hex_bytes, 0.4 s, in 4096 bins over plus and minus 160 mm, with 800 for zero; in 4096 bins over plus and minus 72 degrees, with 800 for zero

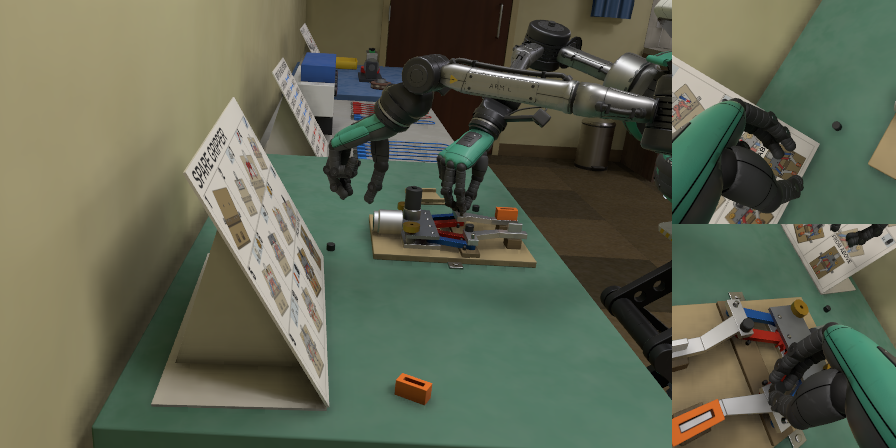R 258 384 1185, 2 100 -1, -77 0 -63, 6, tips 15 36 124, 23 56 125, 6 57 125, -10 43 56, -22 42 51. L 50 312 996, 0 100 0, 86 0 -51, 25, tips 15 -27 124, 24 -67 125, 6 -67 125, -10 -40 66, -21 -39 60. Base. Camera 446, 2 35 94, 100 -5 0

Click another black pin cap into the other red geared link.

80D7EA819800800800FFF800800800800800800800800800800800800800800800800800800800800800BD3800800800800800800800800800800800800800800800800800800
